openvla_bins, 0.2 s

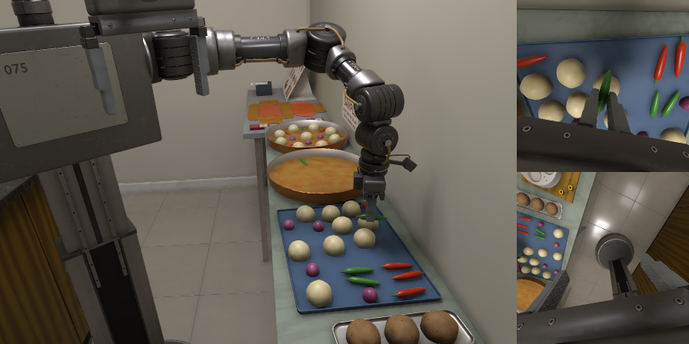R -124 -98 436, 6 90 43, -80 30 -51, 110. L 283 107 882, 7 90 43, -21 43 -88, 14. Base. Camera 578, -6 -90 -43

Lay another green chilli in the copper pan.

128 128 128 128 128 128 255 106 111 161 127 115 122 24 128 128 128
